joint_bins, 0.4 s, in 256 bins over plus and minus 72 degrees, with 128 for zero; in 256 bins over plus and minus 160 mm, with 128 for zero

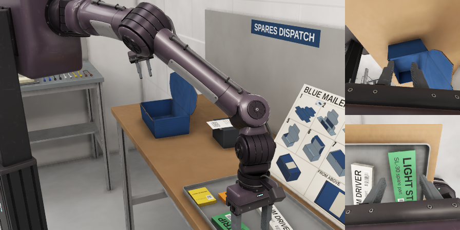R joints 84 93 -138 53 -43 29 -12, 171 -753 895, 0 0 -100, -96 26 0, 69. L joints 83 31 -92 51 -80 27 -19, 588 185 1029, -13 -46 -88, 78 -59 20, 34. Torso joints 858. Base. Camera -430 -1201 1447, 61 72 -34, 76 -65 -3

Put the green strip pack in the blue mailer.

118 120 117 126 150 136 146 107 128 128 128 128 128 128 128 79 128 128 128 128
